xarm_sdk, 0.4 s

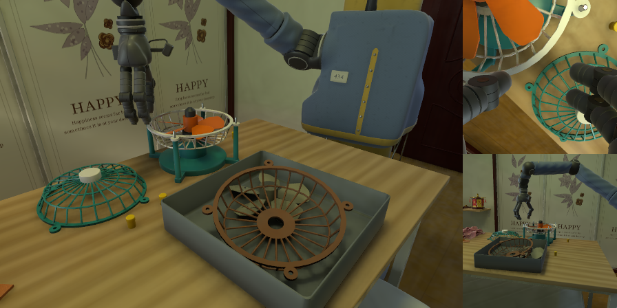R 846 -332 179, -2 0 -100, 83 56 -1, 59, tips 0 -41 176, 15 40 178, -15 40 178. Base. Camera 1295 236 384, -75 -51 -43, -56 83 -1
arm.set_servo_cartesian([845.8, -332.3, 179.2, -179.2, -0.7, 124.4])
arm.set_gripper_position(327)
arm.move_thumb(0.0, -41.2, 176.2)
arm.move_index(15.2, 39.8, 177.9)
arm.move_middle(-15.2, 40.0, 177.7)
base.move(0.0, 0.0, 0.0)

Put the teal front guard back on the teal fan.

arm.set_servo_cartesian([938.1, -356.9, 138.6, -179.9, 0.2, 117.0])
arm.set_gripper_position(330)
arm.move_thumb(0.0, -41.7, 176.2)
arm.move_index(15.2, 39.9, 177.8)
arm.move_middle(-15.2, 40.1, 177.7)
